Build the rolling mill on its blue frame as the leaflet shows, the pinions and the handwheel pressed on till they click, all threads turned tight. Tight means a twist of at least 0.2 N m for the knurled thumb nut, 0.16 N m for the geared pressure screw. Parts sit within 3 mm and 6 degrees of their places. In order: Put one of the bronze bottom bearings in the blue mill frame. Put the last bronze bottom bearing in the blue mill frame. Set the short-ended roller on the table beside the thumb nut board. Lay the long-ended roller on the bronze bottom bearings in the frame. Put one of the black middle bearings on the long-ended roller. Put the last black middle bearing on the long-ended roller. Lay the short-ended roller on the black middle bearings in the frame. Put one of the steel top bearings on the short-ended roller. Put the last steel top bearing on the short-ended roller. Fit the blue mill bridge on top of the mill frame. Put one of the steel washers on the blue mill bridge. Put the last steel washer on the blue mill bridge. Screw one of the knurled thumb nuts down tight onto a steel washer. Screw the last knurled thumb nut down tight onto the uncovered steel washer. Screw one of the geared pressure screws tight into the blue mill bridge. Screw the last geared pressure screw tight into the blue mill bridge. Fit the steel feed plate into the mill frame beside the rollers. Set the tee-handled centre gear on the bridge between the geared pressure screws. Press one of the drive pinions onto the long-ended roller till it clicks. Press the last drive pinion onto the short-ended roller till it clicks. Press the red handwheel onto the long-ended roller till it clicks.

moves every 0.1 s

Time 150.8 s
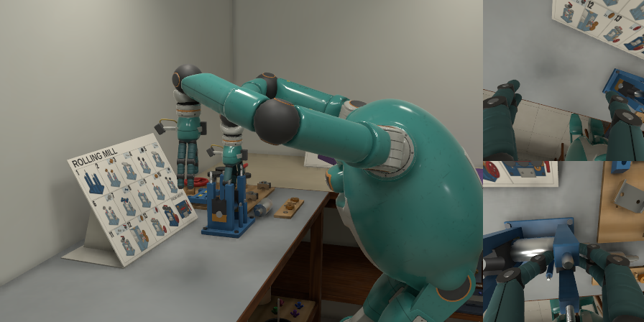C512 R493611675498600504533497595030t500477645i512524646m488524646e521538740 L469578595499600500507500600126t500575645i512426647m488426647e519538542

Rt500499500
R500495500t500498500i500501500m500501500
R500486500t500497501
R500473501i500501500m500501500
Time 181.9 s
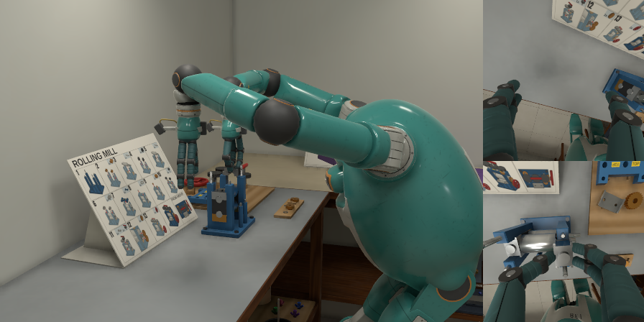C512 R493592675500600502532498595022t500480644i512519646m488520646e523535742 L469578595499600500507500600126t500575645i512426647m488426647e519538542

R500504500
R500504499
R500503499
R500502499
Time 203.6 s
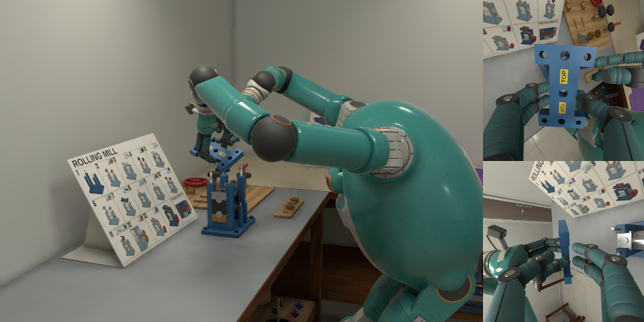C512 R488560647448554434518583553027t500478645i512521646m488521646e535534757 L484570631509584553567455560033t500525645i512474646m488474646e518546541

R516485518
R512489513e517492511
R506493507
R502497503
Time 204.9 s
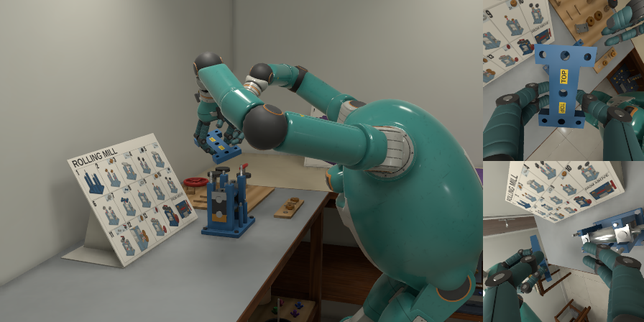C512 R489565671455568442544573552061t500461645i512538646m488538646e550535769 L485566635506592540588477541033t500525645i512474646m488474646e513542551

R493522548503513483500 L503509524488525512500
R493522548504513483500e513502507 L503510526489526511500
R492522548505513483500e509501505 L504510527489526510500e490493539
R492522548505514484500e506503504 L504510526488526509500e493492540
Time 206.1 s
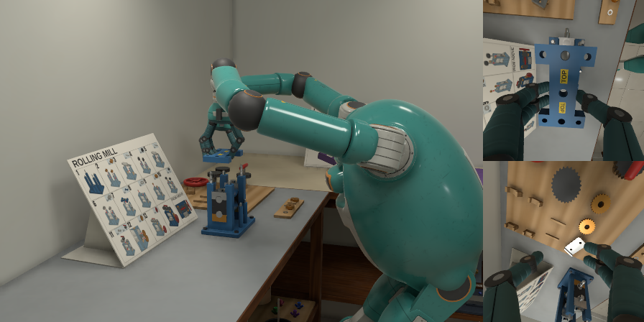C512 R478597736487598484599514508062t500460645i512539646m488539646e554540773 L487577656497600502595503469033t500525645i512474646m488474646e505538585

R492521546509516491500
R493520541509514492500
R495516530507511494500
R497509520505507496500
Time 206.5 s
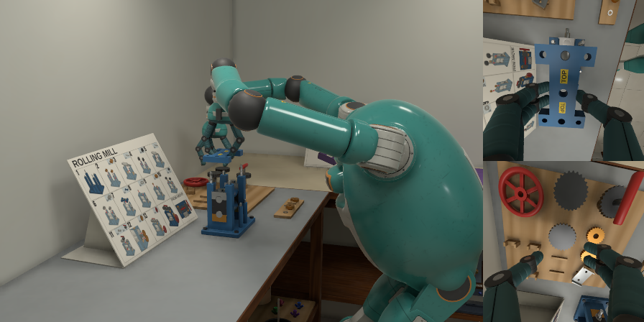C512 R475605754498600497599502488062t500460645i512539646m488539646e549543771 L487577656497600502595503469033t500525645i512474646m488474646e505538585

R499504510503503498500
hold
hold
hold
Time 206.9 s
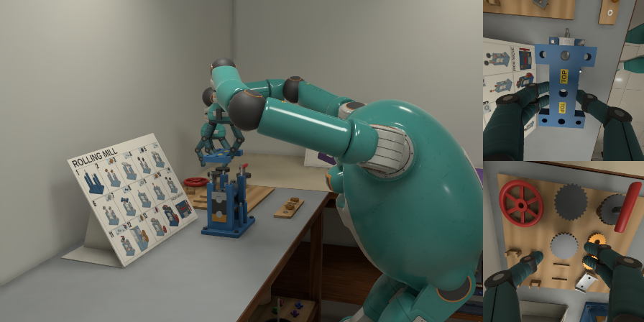C512 R475606756500600500599500485062t500460645i512539646m488539646e548544771 L487577656497600502595503469033t500525645i512474646m488474646e505538585

L500489500500501500500t500469486i500528489e503490502
L500483500e506482501
L501497500e503491498
L502518500e498506496
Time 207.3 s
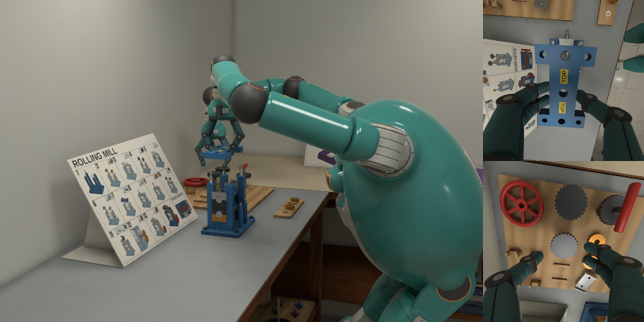C512 R475606756499600500599501485062t500460645i512539646m488539646e548543771 L487576656497600502595503469033t500525645i512474646m488474646e506534585

L501524499e496512496
L500517499e497509498
L500507500e499503499
hold
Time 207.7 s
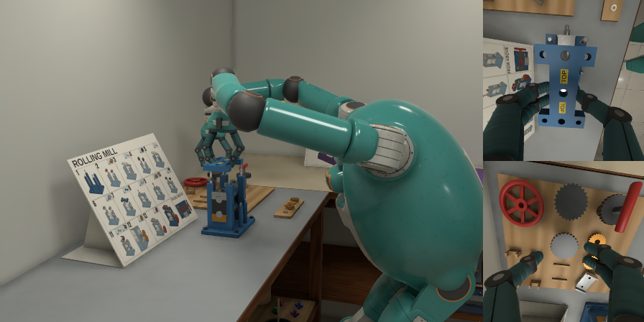C512 R475606756499600500599501485062t500460645i512539646m488539646e548544771 L487583656497600502595503469033t500525645i512474646m488474646e505538583

hold
L501497500
hold
hold
hold
L501497500
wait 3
L501497501
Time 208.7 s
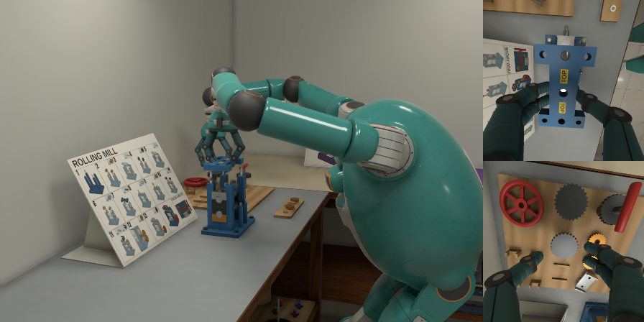C512 R475606756499600500599501485062t500460645i512539646m488539646e548543771 L487582656497600502595503469033t500525645i512474646m488474646e505538583

L501498503
L502498505
L502499506501500500500
L502498505t500470487
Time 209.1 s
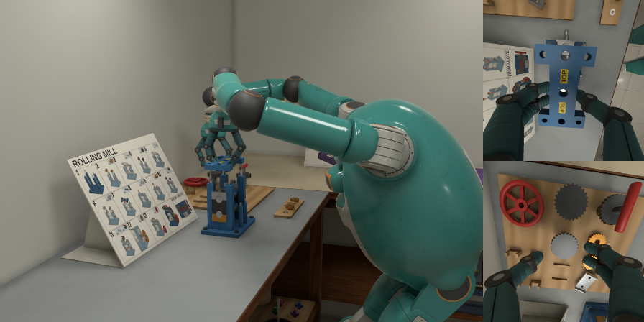C512 R475606756499600500599501485062t500460645i512539646m488539646e548543771 L488583659497600503595503469033t500525645i512474646m488474646e505538585

L502498505
L502498505501501499500
L502499505
L502500504501500500500
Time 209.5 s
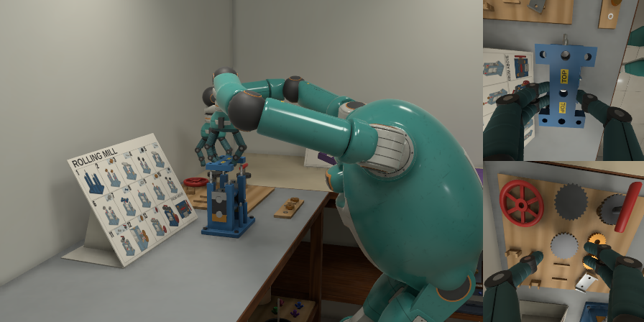C512 R475606756499600500599501485062t500460645i512539646m488539646e548543771 L489583661498600504595503468033t500525645i512475646m488475646e505538586

L502501504
L501502502
L501503501
L500503500
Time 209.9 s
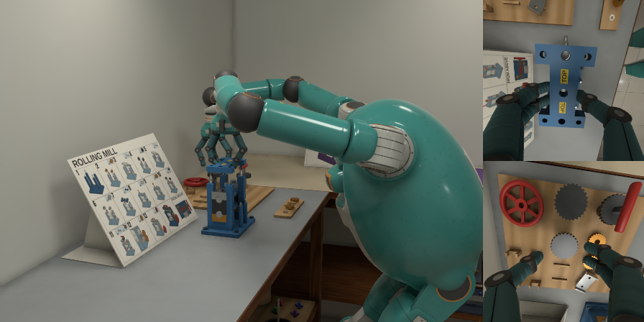C512 R475606756499600500599501485062t500460645i512539646m488539646e548543771 L489585662498600504595503468033t500525645i512475646m488475646e505539587

L500503500
L501502500
L501500500
hold
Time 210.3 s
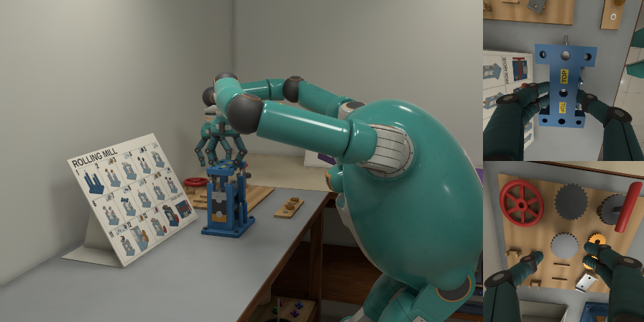C512 R475606756499600500599501485062t500460645i512539646m488539646e548543771 L489586662498600504595503468033t500525645i512475646m488475646e505540587

hold
hold
L501502500
L501507500
L501509499
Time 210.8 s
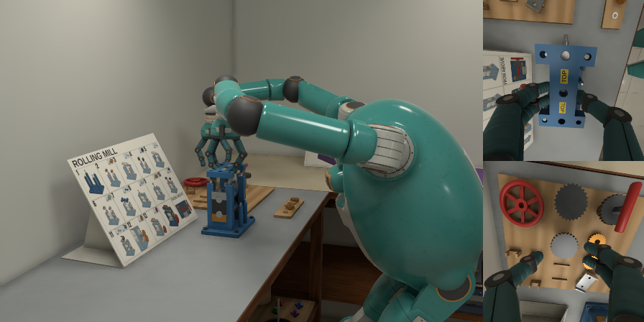C512 R475606756499600500599501485062t500460645i512539646m488539646e548543771 L489589662498600504595503468033t500525645i512475646m488475646e504541587

L501508499
L501508500
L501508500
hold
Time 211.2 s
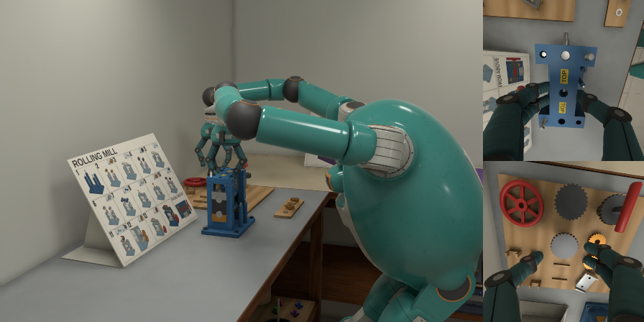C512 R475606756499600500599501485062t500460645i512539646m488539646e548543771 L489593662498600504595503468033t500525645i512475646m488475646e504543586

hold
Lt500471488i500527489m500526490
L501498500
L501500500t500477492i500521493m500520493
Lt500492498i500507498m500507498
Lt500501500i500499500m500499500
Lt500502500i500498500m500498500
Lt500503500i500497500m500497500
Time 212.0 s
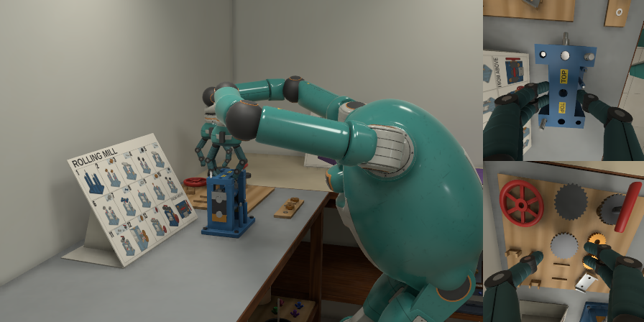C512 R475606756499600500599501485062t500460645i512539646m488539646e548543771 L489593662498600504595503468038t500527645i512472647m488472646e504544586

Lt500504500i500497500m500497500
Lt500506500i500495500m500495500
hold
hold
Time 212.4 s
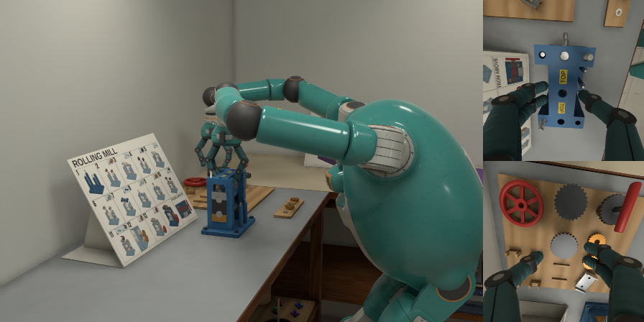C512 R475606756499600500599501485062t500460645i512539646m488539646e548543771 L489593662498600504595503468047t500532645i512468647m488468646e504544586

Lt500502500i500499500m500499500
hold
hold
L499500500
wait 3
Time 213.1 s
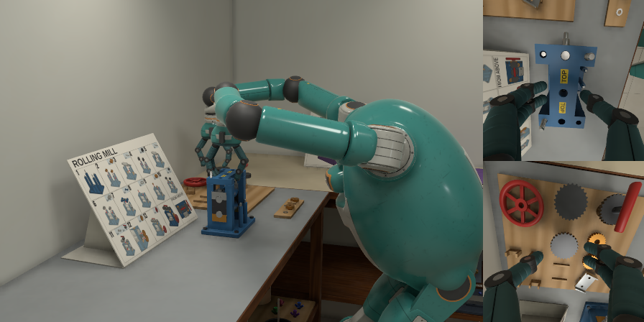C512 R475606756499600500599501485062t500460645i512539646m488539646e548543771 L489593662498600504595503468050t500534645i512467647m488467646e504544586

L500492500
L500484500
L500482500
L500486499
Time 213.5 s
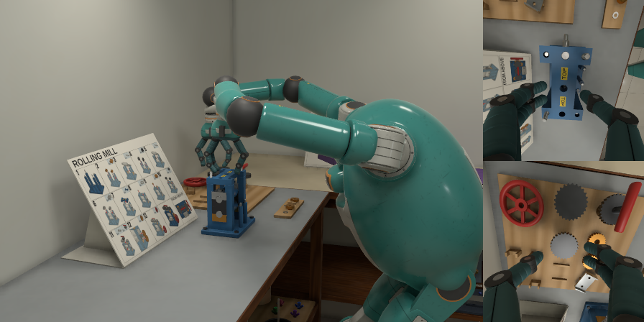C512 R475606756499600500599501485062t500460645i512539646m488539646e548543771 L489588662498600504595503468050t500534645i512467647m488467646e504541587

L500491500
hold
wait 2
Lt500502501i500498501m500498501
Lt500512504i500488503m500488503
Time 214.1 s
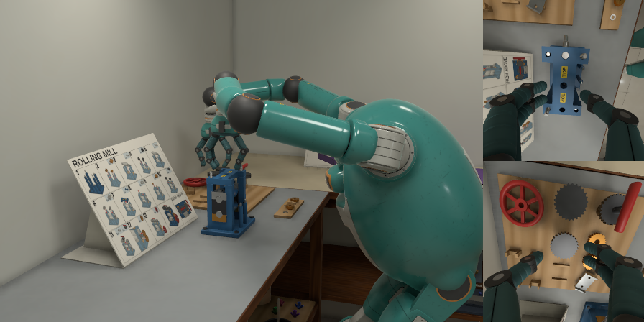C512 R475606756499600500599501485062t500460645i512539646m488539646e548543771 L489586662498600504595503468050t500534645i512467647m488467647e504540587

Lt500525504i500474503m500474503
Lt500535500i500469500m500465500
Li500470497m500473498
Lm500481497
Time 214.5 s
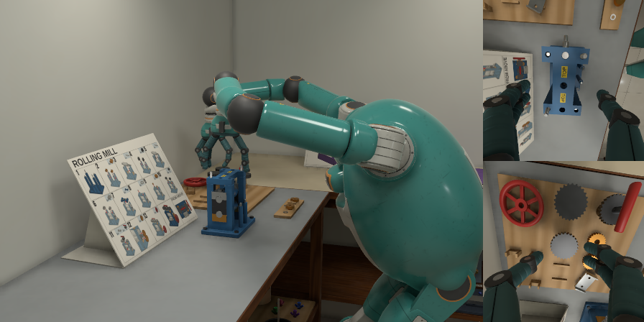C512 R475606756499600500599501485062t500460645i512539646m488539646e548543771 L489586662498600504595503468114t500566648i512436649m488435649e504540587

Lt500509498
hold
Lt500503499
L502495501500498500500
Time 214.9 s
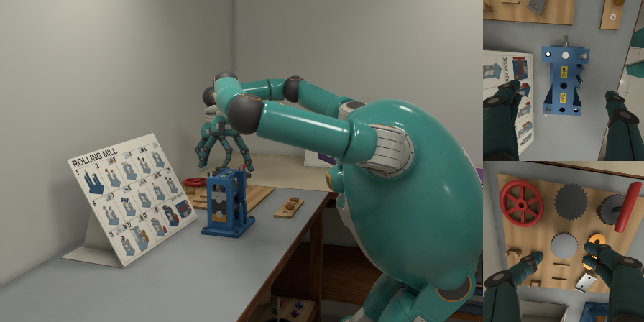C512 R475606756499600500599501485062t500460645i512539646m488539646e548543771 L489586662498600504595503468126t500575646i512427647m488425647e504540587

L505487504500493501500
L513485511501487501500
L523491519501481502500e505486514
L532499526501476502500e506486520
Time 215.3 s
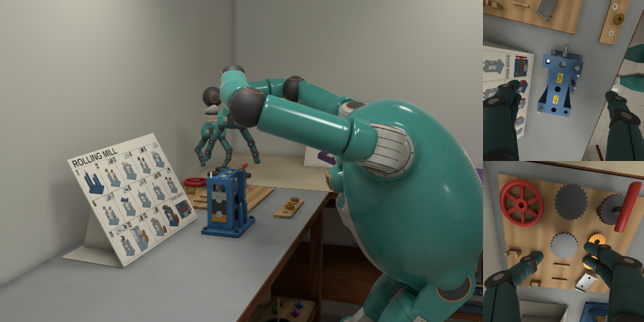C512 R475606756499600500599501485062t500460645i512539646m488539646e548544771 L495581666495600504599505486126t500575646i512427647m488425647e506536590

L539502532502474502500
L543503535503474502500
L543504535503474502500
L543503535503474502500
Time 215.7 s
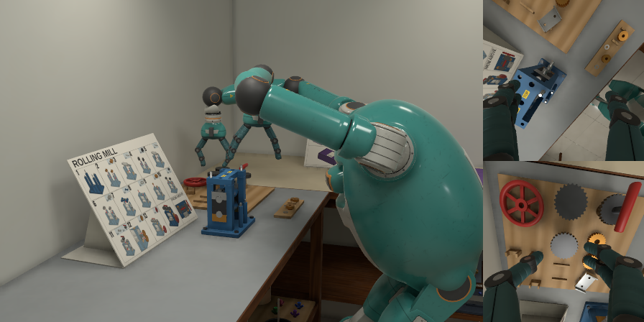C512 R475606756499600500599501485062t500460645i512539646m488539646e548544771 L512583681490599505596508526126t500575646i512427647m488425647e510530604

L543503535504474502500
L543504534505473502500
L541506533505472502500
L537510531505471501500
